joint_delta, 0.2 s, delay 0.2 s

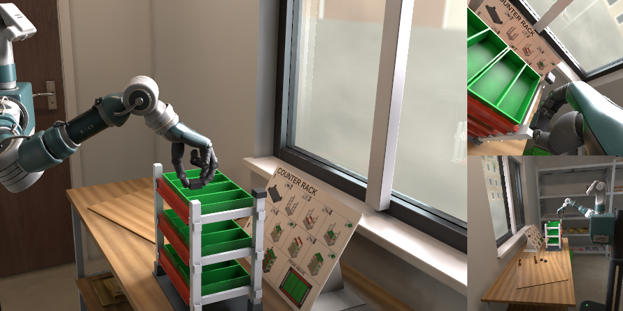R joints 78 76 -45 71 80 -82 -24, 541 -565 381, 5 -17 -98, 98 20 2, 22, tips 16 29 124, 24 65 126, 6 66 125, -10 43 56, -22 42 51. Torso joints 685. Base. Camera 394 -1628 776, 21 93 -30, 98 -21 2

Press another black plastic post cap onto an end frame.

R467513499492513535483485t502515496i499491498m500493498r500500500l501499501 B500500500
